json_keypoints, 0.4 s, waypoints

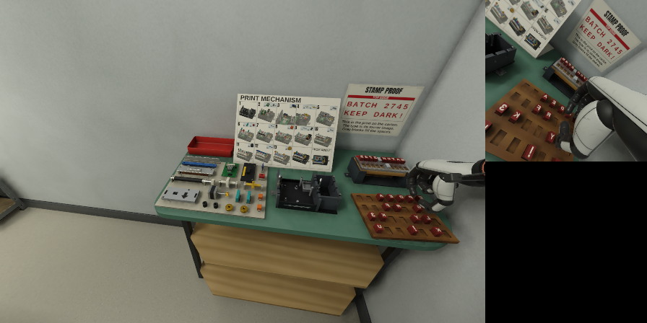R 574 -231 68, 2 -5 -100, 98 19 2, 7, tips 24 46 154, 25 88 156, 9 61 105, -14 57 94, -30 55 85. Base. Camera 24 180 535, 77 22 -60, 28 -96 0
{"arm": {"points": [571.0, -225.4, 187.6, 560.5, -233.4, 67.6, 587.3, -228.2, 68.0], "thumb": [24.4, 46.1, 154.4], "index": [25.2, 88.1, 156.5], "middle": [8.8, 61.3, 105.0], "ring": [-14.1, 57.5, 93.6], "little": [-30.4, 55.4, 84.9]}, "base": [0.0, 0.0, 0.000]}

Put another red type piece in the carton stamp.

{"arm": {"points": [505.4, -271.6, 154.5, 493.9, -281.8, 34.8, 520.5, -276.1, 34.8], "thumb": [24.4, 45.4, 154.5], "index": [25.1, 87.8, 156.3], "middle": [8.8, 61.4, 105.3], "ring": [-14.2, 57.5, 93.7], "little": [-30.0, 55.4, 85.0]}}
